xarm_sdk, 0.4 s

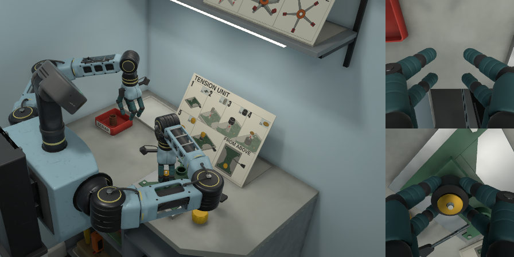R 428 -33 872, 0 0 -100, 61 79 0, 20, tips 20 -17 130, 19 19 130, -19 19 130, -19 -18 130. L 487 262 957, 0 0 -100, 6 -100 0, 32, tips 19 24 131, 19 -24 131, -19 -24 131, -19 25 131. Base. Camera -365 -979 1954, 57 59 -58, 75 -66 6
right.set_servo_cartesian([428.2, -33.3, 871.7, 179.8, 0.1, 142.5])
right.set_gripper_position(151)
right.move_thumb(19.8, -17.1, 130.0)
right.move_index(18.6, 18.9, 129.6)
right.move_middle(-18.6, 18.7, 129.8)
right.move_ring(-18.6, -18.1, 129.9)
left.set_servo_cartesian([486.8, 261.9, 957.4, -179.9, 0.1, 3.2])
left.set_gripper_position(241)
left.move_thumb(18.7, 23.9, 130.9)
left.move_index(18.6, -23.9, 131.2)
left.move_middle(-18.6, -24.1, 131.2)
left.move_ring(-18.6, 24.6, 131.1)
base.move(0.0, 0.0, 0.0)

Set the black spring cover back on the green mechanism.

right.set_servo_cartesian([427.9, -33.4, 869.8, 179.9, 0.0, 142.5])
right.set_gripper_position(239)
right.move_thumb(19.2, -25.0, 130.2)
right.move_index(18.6, 25.9, 129.9)
right.move_middle(-18.6, 26.4, 130.0)
right.move_ring(-18.6, -25.3, 130.1)
left.set_servo_cartesian([487.0, 261.8, 957.4, -179.9, 0.1, 3.2])
left.set_gripper_position(240)
left.move_thumb(18.5, 24.7, 131.0)
left.move_index(18.6, -24.7, 131.2)
left.move_middle(-18.6, -24.2, 131.2)
left.move_ring(-18.6, 24.9, 131.2)
base.move(0.1, -0.1, 0.0)
